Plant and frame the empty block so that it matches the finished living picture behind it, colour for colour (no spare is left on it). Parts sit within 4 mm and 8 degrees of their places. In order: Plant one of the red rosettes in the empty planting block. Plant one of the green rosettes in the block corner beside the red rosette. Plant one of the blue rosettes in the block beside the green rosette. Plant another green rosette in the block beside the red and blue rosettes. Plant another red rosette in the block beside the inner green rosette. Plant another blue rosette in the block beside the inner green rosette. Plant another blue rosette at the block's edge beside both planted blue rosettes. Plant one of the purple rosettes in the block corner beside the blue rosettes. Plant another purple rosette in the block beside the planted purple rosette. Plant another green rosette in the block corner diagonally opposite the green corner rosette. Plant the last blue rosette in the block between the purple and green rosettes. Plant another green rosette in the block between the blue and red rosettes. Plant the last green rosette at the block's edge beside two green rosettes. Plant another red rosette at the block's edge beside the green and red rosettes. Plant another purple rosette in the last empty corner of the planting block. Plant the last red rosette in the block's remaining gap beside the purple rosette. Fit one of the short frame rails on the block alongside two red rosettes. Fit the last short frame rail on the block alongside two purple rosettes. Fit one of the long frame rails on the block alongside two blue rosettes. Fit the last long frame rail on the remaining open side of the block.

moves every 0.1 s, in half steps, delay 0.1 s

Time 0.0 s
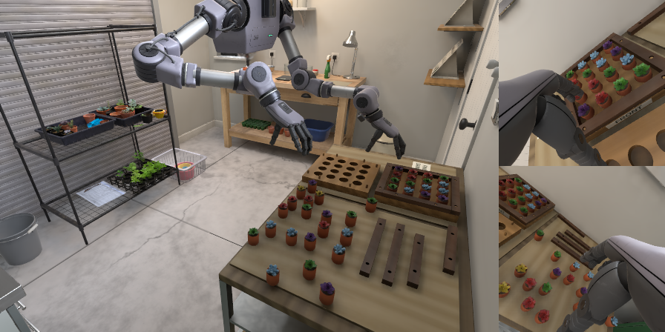C528 R529590452500600500585500448096t515488623i526605624m505606625r484606622l460602603e427531475 L631626512500600500415500552096t515512623i526395624m505394625r484394622l460398603e561569590

hold
Lm500502500
Lm500519499r501511501l500502501
Lm500544485r504542494l505524507
Lm500556462r505563467l511553495
Li500501500m500543456r504552447l512561467
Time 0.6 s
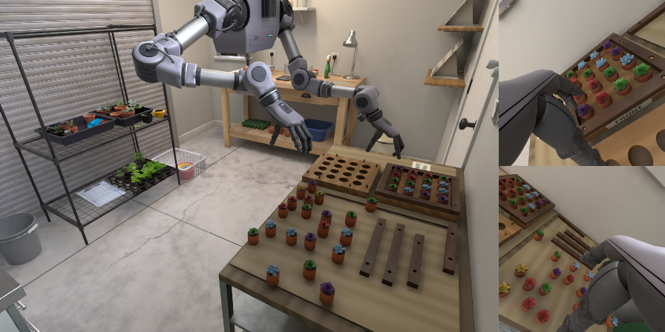C528 R529590453500600500585500448096t515488623i526605624m505606625r484606622l460602603e427531475 L631626512500600500415500552081t515512623i526395624m505437611r488435615l466423610e561569590

Lm500519468r501524456l508540453
Lm500505486r500505478l502512464
Li500499500m500501494r500501493l499499484
Lm500500495r500500495l500499494
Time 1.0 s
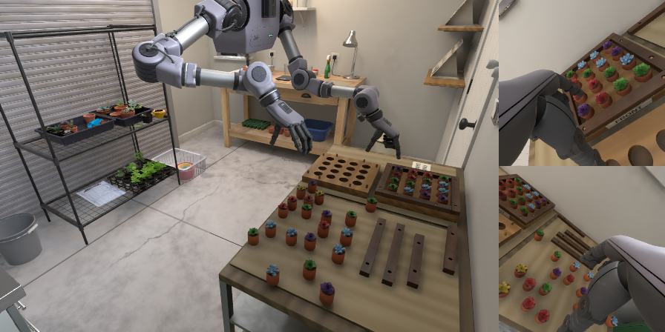C528 R529590453500600500585500448096t515488623i526605624m505606625r484606622l460602603e427531475 L631626512500600500415500552071t515512623i526395624m505457578r489461570l473462563e561570590

R500494500e500494500 L500494500
R500480500e500480500 L500480500e500480500
R500464500e500458496 L500464500r500500499l500500499e500466500
R500456500e500442493 L500458500e500458500
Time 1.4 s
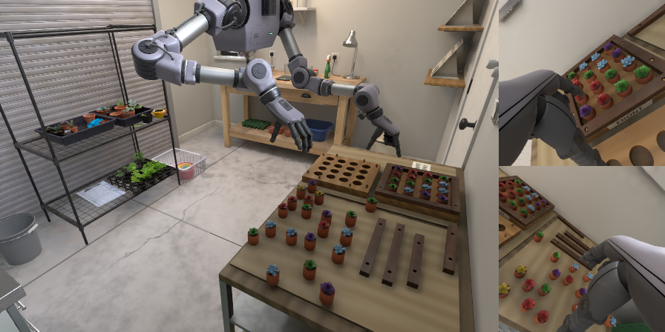C528 R529585453500600500585500448096t515488623i526605624m505606625r484606622l460602603e427526474 L631621512500600500415500552072t515512623i526395625m505456574r489460567l473462560e561565590

R498462499e500466504 L500462500e500458500
R498474499e499486509 L500474500e500468500
hold
hold
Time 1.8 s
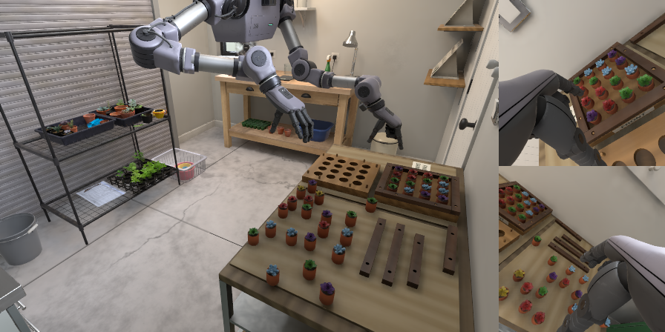C528 R529580452500600500585500448096t515488623i526605624m505606625r484606622l460602603e427521475 L631616512500600500415500552072t515512623i526395625m505456574r489460566l473462560e561559590

L500498500
hold
hold
hold
L505500503499498497500
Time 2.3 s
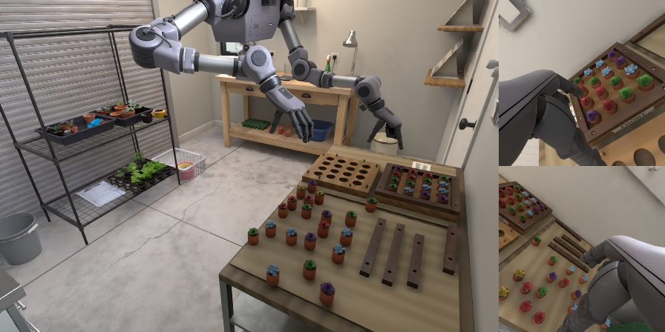C528 R529580452500600500585500448096t515488623i526605624m505606625r484606622l460602603e427521475 L631615512500600500415500552072t515512623i526395625m505456574r489460566l473462560e561559590

L514502511500494493500
L525504520498490487500
L539502528495486481500
L548500536493484473500
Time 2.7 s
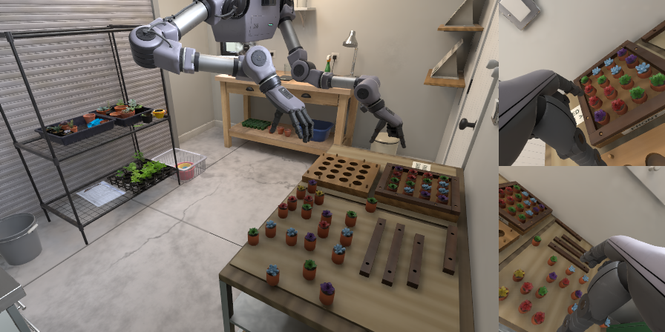C528 R529580452500600500585500448096t515488623i526605624m505606625r484606622l460602603e427521475 L637616516509600498412509546072t515512623i526395625m505456574r489460566l473462560e560561592

L555496545492482467500
L560488552489482461500
L559480557487486455500
L555472559486492450500
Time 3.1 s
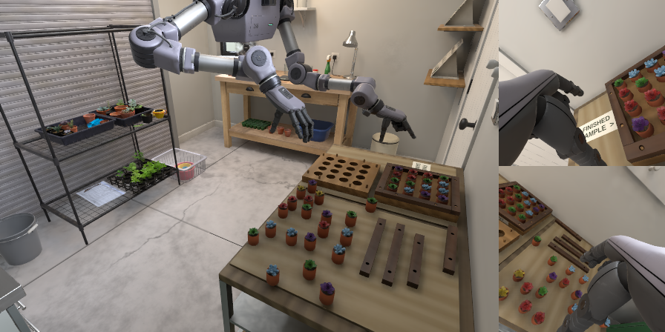C528 R529580452500600500585500448096t515488623i526605624m505606625r484606622l460602603e427521475 L651613526538592493413538533072t515512623i526395625m505456574r489460566l473462560e557565599

L546464558484498449500
L533456557483506447500
L516452547483516450500
L498452531484524457500
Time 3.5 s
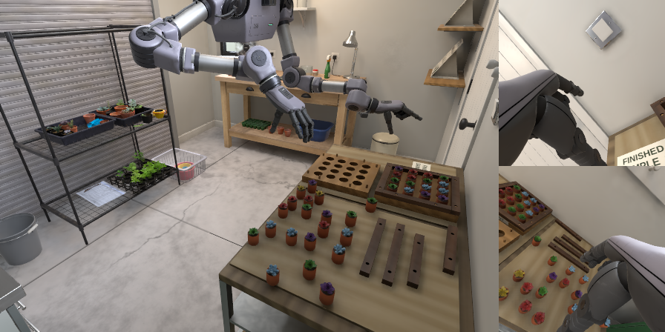C528 R529580453500600501585500448096t515488623i526605624m505606625r484606622l460602603e427521475 L659603538568570480436571529072t515512623i526395625m505456574r489460566l473462560e551571610

L487452518483530466500
L473460510485536475500e475510534
Re500500500 L464470506490540485500e474510531
L453486509498544496500
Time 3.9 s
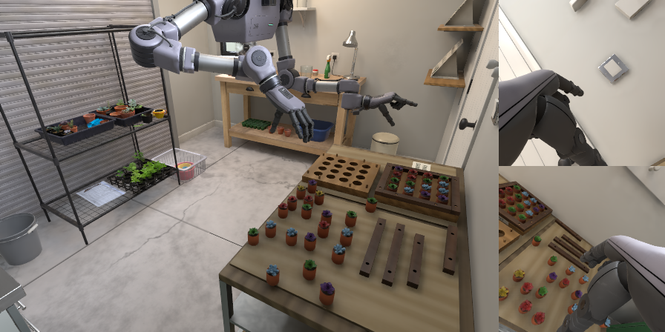C528 R529580452500600500585500448096t515488623i526605624m505606625r484606622l460602603e427520475 L654594539572553454460585535072t515512623i526395625m505456574r489460566l473462560e545573617

L447502515506544506500
L443518524512540514500
L444532534519534523500
L446540547525526532500
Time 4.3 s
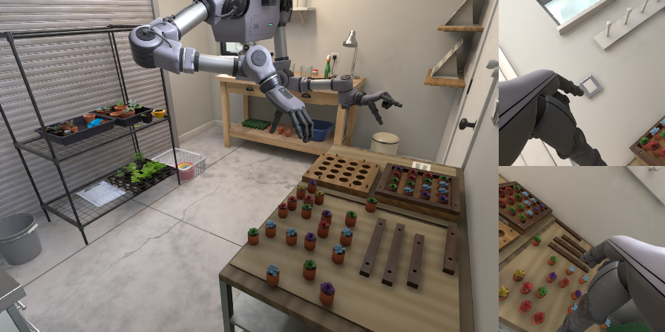C528 R529580452500600500585500448096t515488623i526605624m505606625r484606622l460602603e427521475 L641598544549564441465577553072t515512623i526395625m505456574r489460566l473462560e540575625

L452544560530516535500
L459546571534506537500
L463544581537496539500
L469534582536488538500
